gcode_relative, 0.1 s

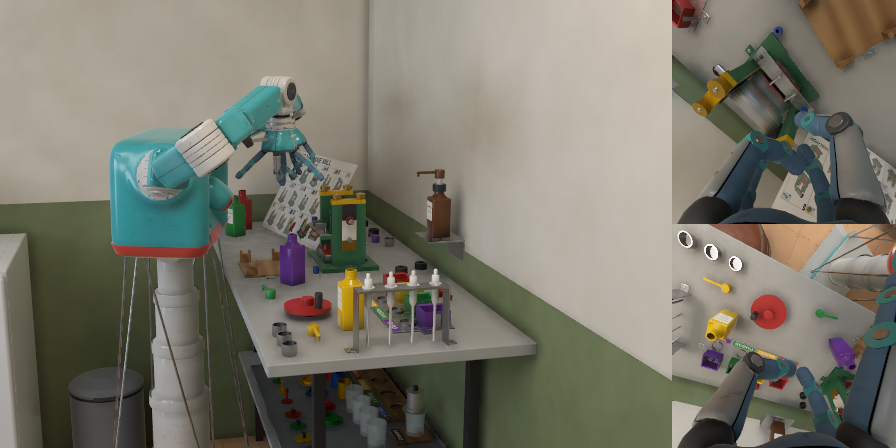R 322 -294 321, 1 3 -100, 10 99 3, 8, tips 0 7 113, 99 0 106, 0 28 125, -97 0 107. L 339 187 275, 31 4 -95, -89 -33 -31, 33, tips 0 23 123, -15 0 95, 0 -23 123, -29 0 123. Base. Camera 512 -2303 646, -3 98 -21, 100 3 0

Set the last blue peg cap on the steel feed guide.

T1 G91 G1 X-3.7 Y-15.4 Z6.9 A-0.5 B0.2 C0.0 S8.2
T2 G91 G1 X1.6 Y-9.4 Z-21.2 A3.5 B-0.2 C-9.4 S33.2
